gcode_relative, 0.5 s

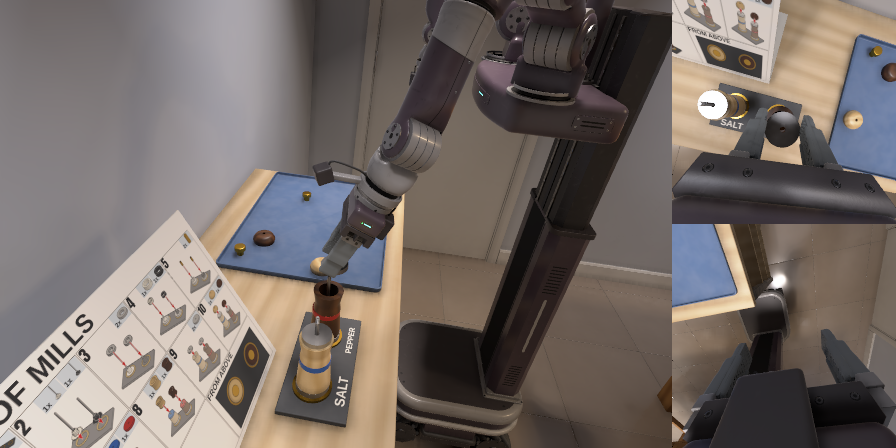R 266 -211 1064, 0 0 -100, 0 -100 0, 94. L 410 555 1028, 42 4 -91, 9 -100 0, 43. Base. Camera 347 1103 1431, 9 -85 -52, -98 -16 8

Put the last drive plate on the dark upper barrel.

T1 G91 G1 X0.0 Y0.2 Z0.1
T2 G91 G1 X5.9 Y2.3 Z-17.0 A0.0 B0.0 C0.0 S33.3
